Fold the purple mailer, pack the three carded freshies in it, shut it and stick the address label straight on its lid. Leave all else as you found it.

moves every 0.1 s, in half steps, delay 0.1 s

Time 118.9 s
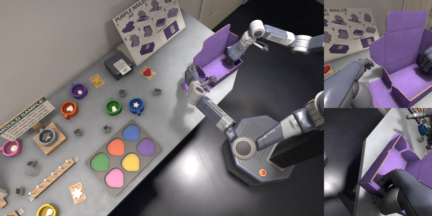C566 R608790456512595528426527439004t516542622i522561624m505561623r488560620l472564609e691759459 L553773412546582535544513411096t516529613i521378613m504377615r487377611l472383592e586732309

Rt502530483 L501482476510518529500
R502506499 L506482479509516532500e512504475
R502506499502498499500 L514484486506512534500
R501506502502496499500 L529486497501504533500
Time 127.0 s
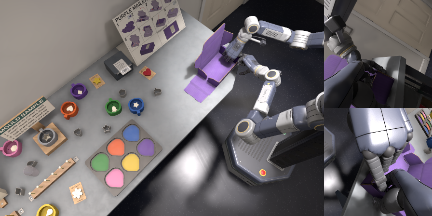C566 R604790460506595530442528423009t515538624i521562625m504562625r488561622l473560609e686754464 L612784442456585528517538409057t515498625i511396623m506456574r490460566l479461560e600756336

Li510542501
Li509543500
Li509543500
hold
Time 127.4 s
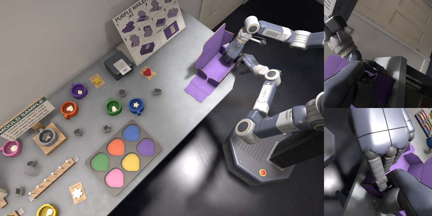C566 R604790461506595530442528423009t515538624i521562625m504562625r488561622l473560609e686754464 L612783442456585528518539410056t515498625i513398623m506456574r490460566l479461560e600756336

hold
R498500501
hold
R498500501
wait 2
Rt500502500i500499500 L502534496
Rt499500500i500501500 L503528498481498493500i508542500
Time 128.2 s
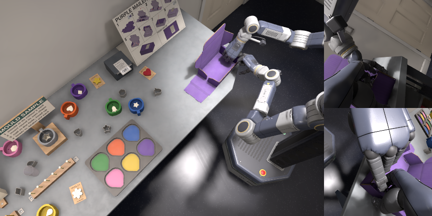C566 R604790461506595530442528423009t516538624i521562625m504562625r488561622l473560609e686754464 L611783443456585528518539410055t515498625i515399623m506456574r490460566l479461560e600756336

Rt500499500i500502500m500502500r500502500l500502500 L504522499482496495500
Rt500497500i500503500m500503500r500503500l500503500 L504516499
Rt500496500i500504500m500505500r500505500l500505500 L506510498482498495500
Rt500490500i500506500m500507500r500507500l500509500 L508506497485496496500
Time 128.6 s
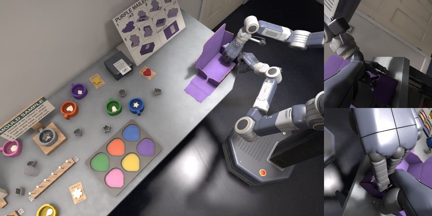C566 R604790461506595530442528423015t515535624i521565625m504565625r488564622l473563609e686754464 L611780444456586525521537409050t515498625i519410626m506456574r490460566l479461560e600756339

Rt500491500i500503500m500503500r500505500 L508498494
Rt500493500 L506488487486498497500i501524497
L502478470i500517498e487488499
Rt500498500 L496464450i498493501e485488474
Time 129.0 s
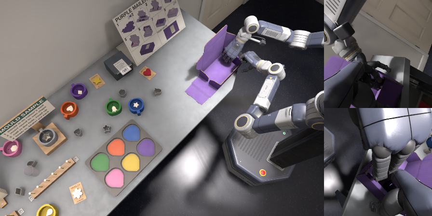C566 R604790461506595530442528423026t515527624i521568625m504568625r488569622l473570609e686754464 L612777441457588520523532408036t515498625i521437624m506456574r490460566l479461560e599755341

Ri500501500 L484462429i495476502e483488442
L470468419i495474501e481484421
R503500498497500502500 L457474432i496483499e480476422
R503500498491502504500 L446478452i498492499e481470431
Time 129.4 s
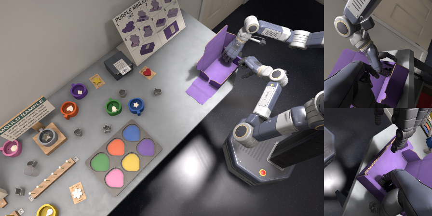C566 R604790461505596529442527423028t515525624i521568625m504568625r488569622l473570609e686755463 L606769425457588519523531408049t515498625i516411626m506456574r490460566l479461560e596752325

R508500497481502508500 L440482468e481466443
R512500497472504512500 L438484479e482466452
R514500496468504514500 L438484483e484466458
R514500496468504514500 L443486483e486468461
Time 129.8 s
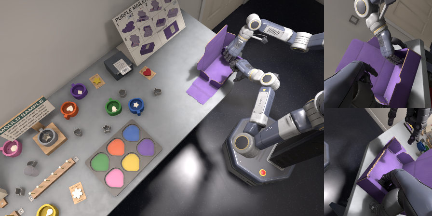C566 R606790459498599510439507421028t515525624i521568625m504568625r488569622l473570609e691758461 L592766420457588519523531408051t515498625i515408625m506456574r490460566l479461560e592744314

R514500496468504514500 L448488484e489472469
R514500496468504514500 L461490488e492476477
R512500497473504511500 L473492492e494484484
R508500497483504507500 L485496496e496492491
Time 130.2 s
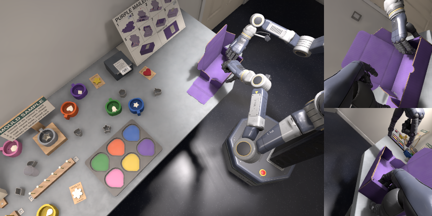C566 R608790458488599488437483424028t515525624i521568625m504568625r488569622l473570609e696761458 L583763417457588519523531408051t515498625i515408625m506456574r490460566l479461560e590739308

R504502499492502503500 L493498497e498496497
R502500499 Le499498498
hold
hold
hold
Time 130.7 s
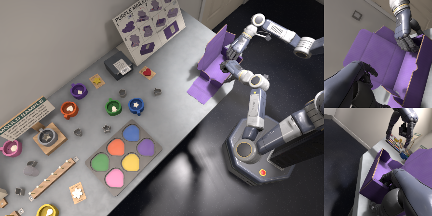C566 R608790457487598484436480425028t515525624i521568625m504568625r488569622l473570609e696762457 L582763417457588519523531408051t515498625i515408625m506456574r490460566l479461560e590738308

hold
R503500498 L504500499
R505500497
hold
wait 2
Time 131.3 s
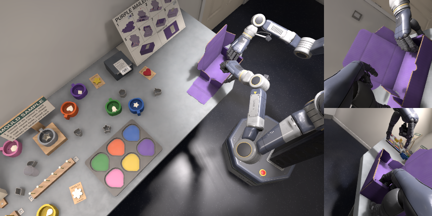C566 R608790457487598485436480425028t515525624i521568625m504568625r488569622l473570609e697762457 L582763417457588518523531408051t515498625i515408625m506456574r490460566l479461560e590738308

Li500499500m500500501
Lt500503500i501496501m500499512r500501505l500501501
Lt500508500i503491500m499491532r499499525l501503513
Lt500512499i505491500m498462546r496473550l499491537
Lt500510498i505491498m498441537r497446550l495459547
Lt500506498m499448518r498436528l491439530
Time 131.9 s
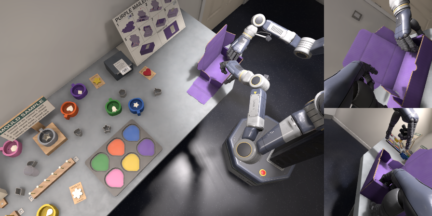C566 R608790457487598485436480425028t515525624i521568625m504568625r488569622l473570609e697762457 L582763417457588518523531408076t515508624i519398625m505436617r488450606l479461586e590738308

Li501497499m500474502r501463507l494447507
Lm500490500r501482498l498473495
Lm500496500r500493498l500490496
Lr500494499l500494497
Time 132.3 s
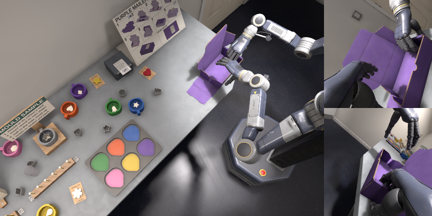C566 R608790457487598485436480425028t515525624i521568625m504568625r488569622l473570609e697762457 L582763417457588518523531408096t515512623i521394624m504395625r488398623l472400605e590738308

hold
Lr500499500
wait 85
L503500498 B500500499
R505498497500498500500 L507500496500498500500 B502502498
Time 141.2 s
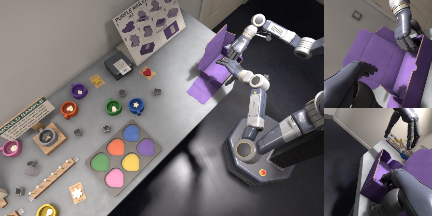C566 R608790457487598485436480425028t515525624i521568625m504568625r488569622l473570609e697762457 L582763417457588518523531408096t515512623i521394624m504394625r488393622l472396603e590739308

R508498494 L510498493 B504504495
R508500494500496500500 L513500491500498500500 B506506493
R510500493 L517500489500496500500 B508508491
R513498491500496500500 L518498488500496500500 B509510490
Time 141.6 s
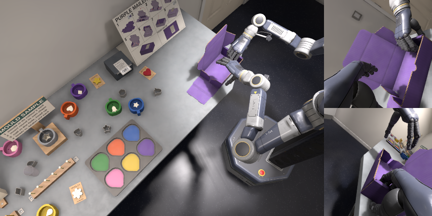C566 R609790457487598484437480425028t515525624i521568625m504568625r488569622l473570609e696762455 L583764417457588518523530408096t515512623i521394624m504394625r488393622l472396603e587740309

R515498490500496500500 L520500487502496499500 B509510489
R512498489500496500500 L520500487500496500500 B509510489
R513500491500496500500 L521498488500496500500 B509509489
R513500494500496500500 L519498492500496500500 B508508491
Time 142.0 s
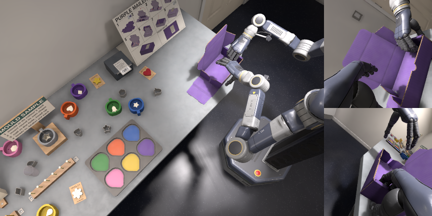C566 R609790457487598484436480426028t515525624i521568625m504568625r488569622l473570609e694763453 L582763417457588519523531408096t515512623i521394624m504394625r488393622l472396603e581743312

R511500495500496500500 L513500491 B506506493
R507498496 L510498493500498500500 B504504495
R505498497 L507498496
hold
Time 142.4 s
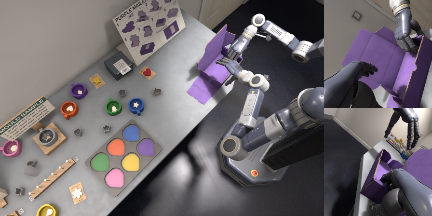C566 R608790457487598484436480425028t515525624i521568625m504568625r488569622l473570609e694764452 L582763417457588519524531408096t515512623i521394624m504394625r488393622l472396602e579744313

hold
hold
hold
hold
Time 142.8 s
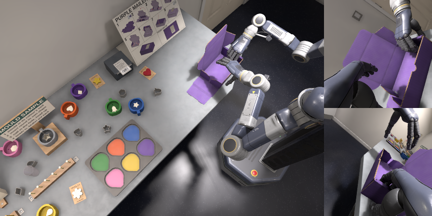C566 R609790457487598484436480425028t515525624i521568625m504568625r488569622l473570609e694764452 L583763417457588519524531408096t515512623i521394624m504394625r488393622l472396602e579745313

hold
hold
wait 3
Le525528498
Le551552497
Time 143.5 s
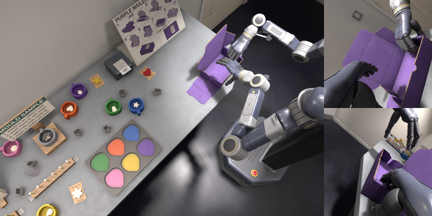C566 R609790457487598484436480425028t515525624i521568625m504568625r488569622l473570609e694764452 L583764417457589519523531408096t515512623i521394624m504394625r488393622l472396602e581747313

Le560554501
Le560550503
Le562548507
Le564546510
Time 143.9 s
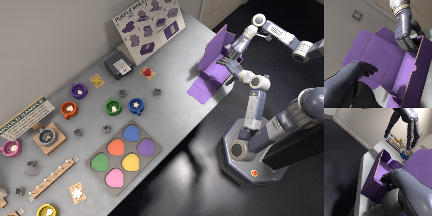C566 R609790457487598484436480425028t515525624i521568625m504568625r488569622l473570609e694764452 L583763417457589519523531408096t515512623i521394624m504394625r488393622l472396602e595758313

Le567542513
Le566536516
Le547524512
hold
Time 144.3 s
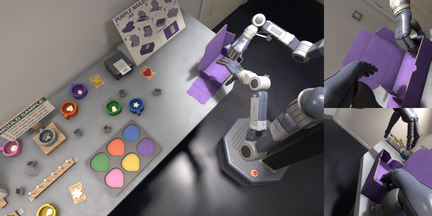C566 R609790457487598484436480425028t515525624i521568625m504568625r488569622l473570609e694764452 L583763417457589519523531408096t515512623i521394624m504394625r488393622l472396602e608766316

hold
hold
hold
L501498497t500498501i500501501m500501500r500501500l500501501
R503498498 L492498488503506498500t500485502i500513501m500509500r500509500l500507504
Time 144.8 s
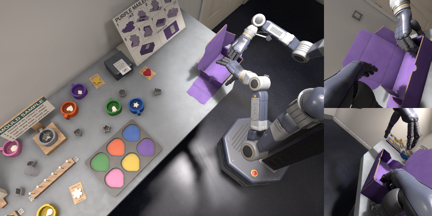C566 R609790457487598484436480425028t515525624i521568625m504568625r488569622l473570609e694764452 L582763417457588519523531408096t515512623i521394624m504394625r488394622l472396603e608766316

L481498479506512494500t500483502i500516502m500512500r500512500l500509505
L468496466508520490500i500512500m500511500r500512500l500508504
R502498496 L458494456511528488500t500491500i500509500m500512500r500512500l501510504
L456494452513528487500t500491500i500510500m500512500r500512500l501512502
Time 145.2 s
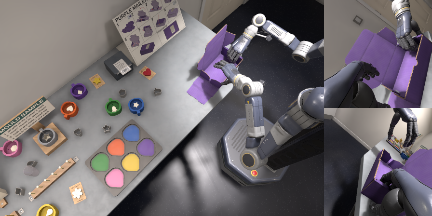C566 R609790457487598484436480425028t515525624i521568625m504568625r488569622l473570609e694764452 L576763411467589530512535407070t515495625i521411626m504408625r488408622l472407608e602756300

L461494456513524487500t500490500i500511500m500512500r500512500l500512501
R503500498 L466496463511522488500t500491500i500510500m500512500r500512500l500511500
L467500469511522488500t500492500i500511500m500512500r500512500l500510500e474418450
R504498499 L466502470509520489500t500492500i500506500m500510500r500505500l500505500e498464475
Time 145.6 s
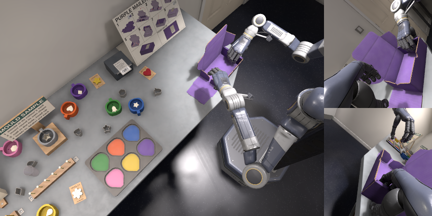C566 R609790457487598484436480425028t515525624i521568625m504568625r488569622l473570609e694764451 L568762403481589542499542409045t515484625i521424626m504423626r488424622l473423609e595735283

R503498498500498500500 L465506468509520489500t500497500i500505500r500505500l500504500e517512496
R503498498 L462512465513526487500t500496500r500503500l500502500
R503498498 L458516463516532487500t500496499i500504499m500502499
R503498498 L457520464516532487500t500489497i500506498m500504499
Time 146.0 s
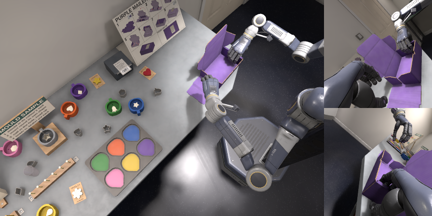C566 R610790456487598484437480425028t515525624i521568625m504568625r488569622l473570609e694764451 L559765395498586552487551415034t515478625i521430626m504429625r488429622l473427609e599741285

R503500498 L456528467516532487500t500499500i500500499m500501500
R504500499 L456532467514532488500i500498500m500499500e458506542
R504498499499500503500 L456534467514530488500t500504501i500497501e446494545
R503498498 L455536465514530488500m500499500e439488553
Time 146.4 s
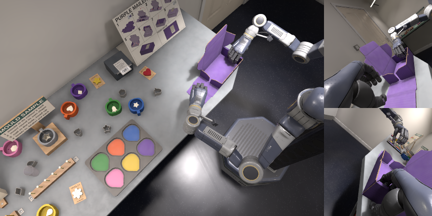C566 R610790456487598484437479425028t515525624i521568625m504568625r488569622l473570609e695764451 L550771388519578560473563427031t515476625i521430625m504430625r488429622l473427609e591744294

R503498498500498500500 L463532469513526491500e441484556
L471522478508520494500e451484549
R504500499 L484512487504512495500
L496504493
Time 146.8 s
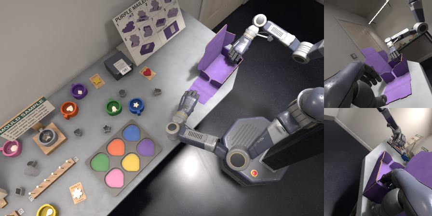C566 R610790456487598484438480424028t515525624i521568625m504568625r488569622l473570609e695765451 L544777383533572562466570437032t515477624i521430625m504430625r488429622l473427609e580741304

hold
hold
hold
Rt500508500i500492500m500492500r500492500l500492500
Rt500504499i500499500m500499500r500495500l500495500
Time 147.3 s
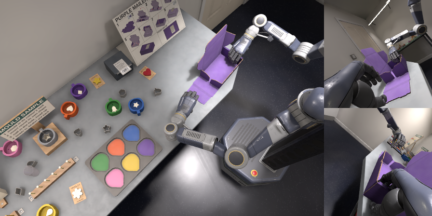C566 R611790456487598484438480424027t515526624i521568625m504568625r488568622l473570609e695765451 L543777383533572561466570437032t515476624i521430625m504430625r488429622l473427609e580741304

Rt501518495i500491498m501496499r500495500l500495500
Rt500504500i500495500m500495500r500495500l500496500
Rt500500501i500497500m500496500l500496500
Rt499490503i500503501m500496501
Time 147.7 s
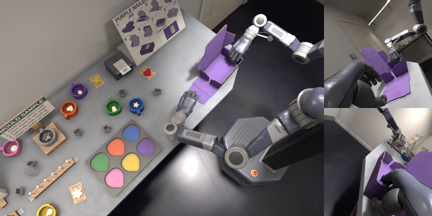C566 R611790456487598484438480424009t516537623i521561625m504562625r488561622l473563609e695765451 L543777383533572561466570437032t515476624i521430625m504430625r488429622l473427609e580741304

Rt500506498i500496499m500498499
Rt503525490i499486495m500494497l500499500
Rt505540480i499478491m501490495
Rt505535480i499480491m501490495r500493497l500497500
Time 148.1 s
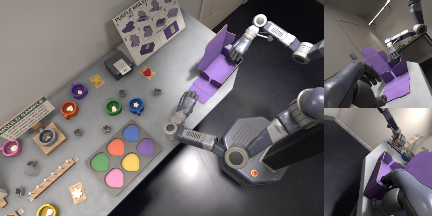C566 R611790456487598484438480424004t516539622i521558624m504558624r488559622l473561609e695765451 L543777383533572561466570437032t515476624i521430625m504430625r488429622l473427609e580741304

R503498501497498502500i498479490m501489495l500496500 L503500501
R504498502494494506500t503532483i496479491m500490496l500498500 L503504501503500501500
R505500504491488511500t501529484i492482492m500492496r501495498l501498499 L504510502504502499500
R507500507484482516500t500525488i494484493m500493497l501498499 L504516502507502496500
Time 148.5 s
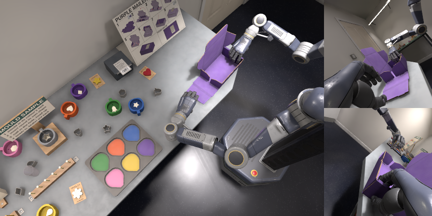C566 R611790456485597481441475423003t517540622i521559625m504558624r487556621l473559609e694764451 L544778383533571562466571438032t515476624i521430625m504430625r488429622l473427609e580742306

R508500509477484520500t500518491i502485494m500494497r501499500l500499500 L504520502508500494500
R508500509474492522500t498515494i501486495m500496498r500502501l499501500 L505522504508500497500
R510502508474496522500t498513495i500487495m500496498 L505522504508502497500
R512502507472498523500t498512496i499486495l499500500 L505522504508502494500
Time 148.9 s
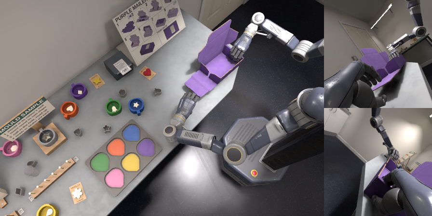C566 R611790457473589463453454424004t517540622i521560625m504558624r488556621l473558609e694764452 L544782384536566566468575442032t515476624i521430625m504430625r488429622l473427609e580744311

R510502508476500521500t498512495l500501500 L505518504507500496500
R506504506483500514500i500487495 L504512502503500498500
R504502502489500509500 L504506499502502499500
Rt499516494i500486495
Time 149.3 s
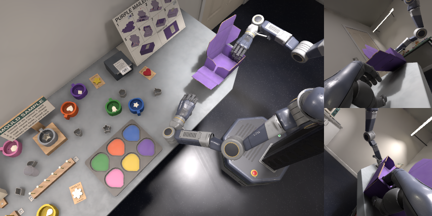C566 R612790458462578450461437433004t516539622i521559625m504558624r488557621l473559609e693764452 L545786385538562568470579446032t515477624i521430625m504430625r488429622l473427609e579745315

Rt499519492i499485494m500494498r500498499
Ri499484494 L502498499
Rm500493497
hold
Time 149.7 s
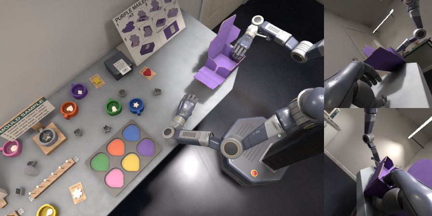C566 R612790458461577449462436433004t516540622i521559625m504558625r488557621l473559609e693764452 L545786385539562568470579446032t515477624i521430625m504430625r488429622l473427609e578745315

Rt499517493i499485494m501494497
Rt499515495i499486495m501495498
Rt498513495i499487495r500499500l500501500 L502496499
Rt498512495i500488495m500496498
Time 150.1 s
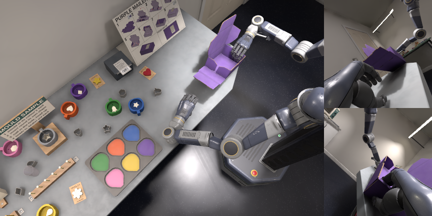C566 R612790458461577449462436433004t516539623i520559625m504558625r488557621l473559609e693764452 L545786385539562568470579446032t515477624i521430625m504430625r488429622l473427609e578745315

Rt498511496i500490496
Rt498509497m500497498
Rt498511496i500489496m500496498l500501500
Rt498513495r500498499 L506498501
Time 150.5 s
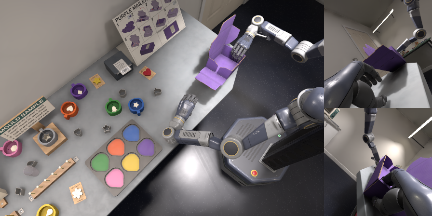C566 R612790458461577449462436433005t515538623i521558625m504558625r487557622l473560609e693764452 L545786384539562568470579446032t515477624i521430625m504430625r488429622l473427609e578745315

Rt499514495i499488496 L513500506503500501500
Ri499488495 L524502511503504501500
Rt499515495m501495498 L534504516503506498500
Rt499514495 L540504521503506498500e511510498
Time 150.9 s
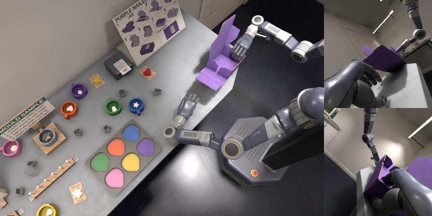C566 R612790458461577449462436433004t515538623i521558625m504558625r487557621l473561609e693764452 L548786386540561568469579448032t515477624i521430625m504430625r488429622l473427609e581747314

R502498499502500499500 L538502521502506499500
R502498499505500497500t498513495i499489496m500496498l500501500 L530498513500506500500
R499498496509500492500 L520496508498504501500
R498498494516500487500t498512496 L511494505
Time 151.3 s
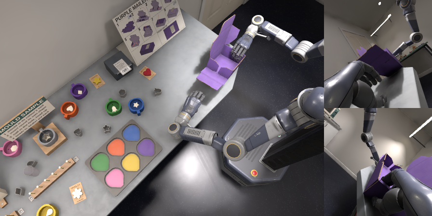C566 R612790458463579451460439432004t515538623i521558625m504558625r487558621l473562609e693764452 L555787390544560567467580450032t515477624i521430625m504430625r488429622l473427609e583748313

R496496491522500483500t499511496 L504494502498502501500
R493496490527500480500i500490496 L503494501
R493496490526500478500t499511496r501499500 L504492502498500501500
R494498492526500478500l500501500 L504492502498500501500
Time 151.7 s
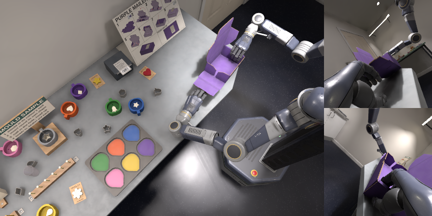C566 R611790457475591466453458422004t515538623i520558625m504557624r487557621l473562609e693763452 L556786391544561566466579449032t515477624i521430625m504430625r488429622l473427609e583748312

R494500492527500480500e497490517 L504494502498502501500
R497500492527500480500t499514495m500497499r500498499 L504494502
R498502494527500480500 L504494502498500501500
R498504494527500480500t500516494i500490496 L503494501497500502500
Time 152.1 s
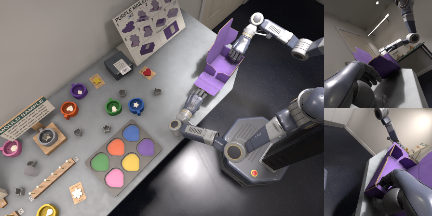C566 R611790456491599486448483416005t514537624i521557624m504557624r488556621l473563609e692761455 L556785391544562565465578449032t515477624i521430625m504430625r488429622l473427609e583748312

R499506496529500478500i500491497 L503494501
R499508496529500478500t500516494r500500501 L503494501
R499510496529500478500
R501514497529500478500 L501496502
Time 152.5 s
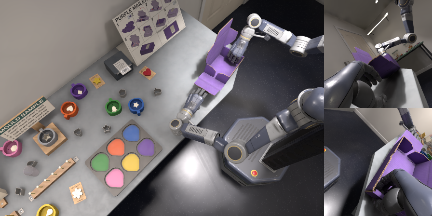C566 R610790456507600507447509416005t514536624i521557624m504557624r488556621l473563609e687759458 L556784391544563564465577448031t515477624i521430625m504430625r488429622l473427609e583748311

R502516499528500477500t500515494i499491497m500498499r500498499 L502496503498500501500m500499501
R502516499526500478500t500517494r500497499
R503514501522500483500t501518493i499490496m500497499 L503496501
R504514502516500487500t502522491i499489496 L503496501
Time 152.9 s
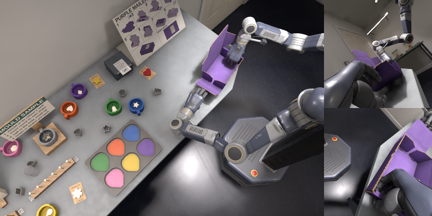C566 R610791455521594526450534420006t514536624i521556624m504557624r488556621l473563609e682755461 L556784391543564563464577447031t515476624i521430625m504430626r488429622l473427609e583748311

R505514504509500492500t502523491
Rt503528488i500486495m500495499r500497499 Lm499498500
Rt504532485i500484493m500494498
hold
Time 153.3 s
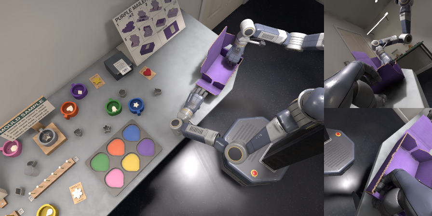C566 R610791455523593530451537421006t514536623i521556624m504557624r487555621l473563609e681755461 L556783391543564563464577447031t515476624i521430625m504430626r488429622l473427609e583748311

Rr501496499 Lm500498500
Ri498485494
L502498503
hold
Rt503530486i498486494m501495499
